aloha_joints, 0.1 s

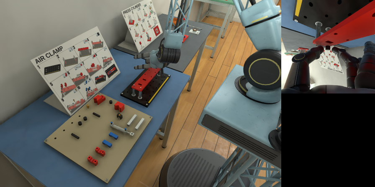R joints 13 40 18 144 -131 59 83, 584 -115 946, 55 -51 -66, 69 72 2, 25, tips 0 -26 176, 30 115 165, 0 22 179, -30 114 165. Torso joints 584. Camera 109 683 1547, 42 -60 -68, -79 -61 5
[0.221, 0.696, 0.312, 2.506, -2.286, 1.024, 1.457, 0.16, 0.000, -0.026, 0.176, 0.030, 0.115, 0.165, 0.000, 0.022, 0.179, -0.030, 0.114, 0.165, 0.584]

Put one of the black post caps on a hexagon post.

[0.226, 0.654, 0.316, 2.514, -2.268, 0.997, 1.435, 0.18, 0.000, -0.027, 0.176, 0.030, 0.123, 0.158, 0.000, 0.023, 0.179, -0.030, 0.123, 0.159, 0.584]
